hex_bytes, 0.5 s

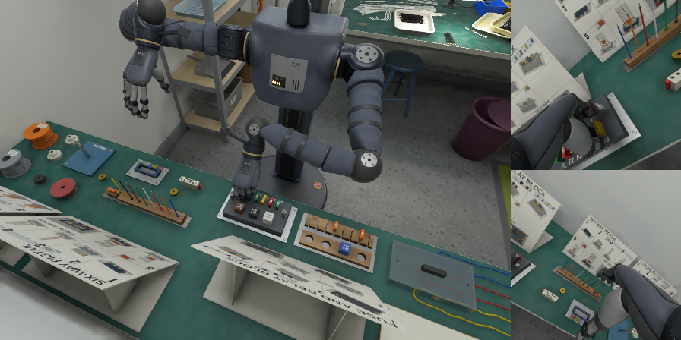R -287 470 614, 0 100 0, -37 0 -93, 96, tips 15 -12 123, 21 106 124, 4 106 125, -13 107 122, -28 104 102. L -50 736 484, 2 100 0, 37 -1 93, 16, tips 15 -26 124, 15 -68 125, 7 -45 63, -10 -43 56, -22 -42 51. Base. Camera 796, -1 79 62, 100 2 0

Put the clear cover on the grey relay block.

800800800800800800000800800800800800800800800800800800800800800800800800800800800800C977FF82F8028017EE80180080484E80581485280480E81F800800800
